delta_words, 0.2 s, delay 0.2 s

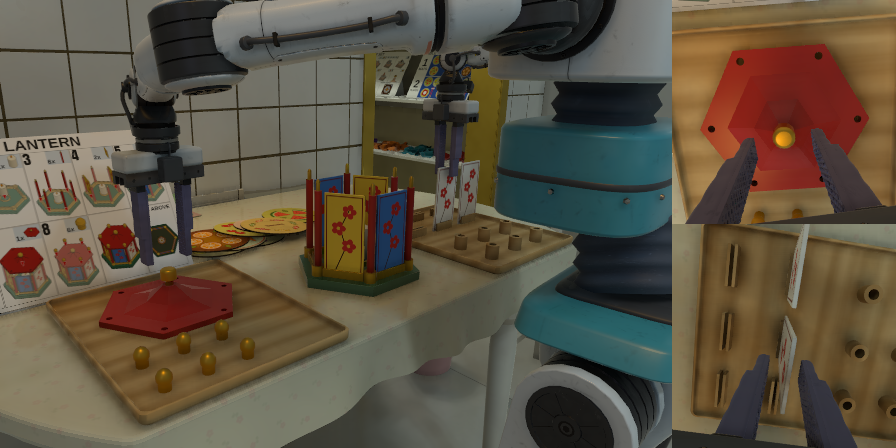R 269 237 1274, 1 100 0, 66 -1 -75, 30. L -271 289 814, 0 100 0, 70 0 72, 56. Base. Camera 391, 0 28 96, 100 -1 0

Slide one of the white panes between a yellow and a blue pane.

R down 68 tipaway 0 L right 0 B500500500
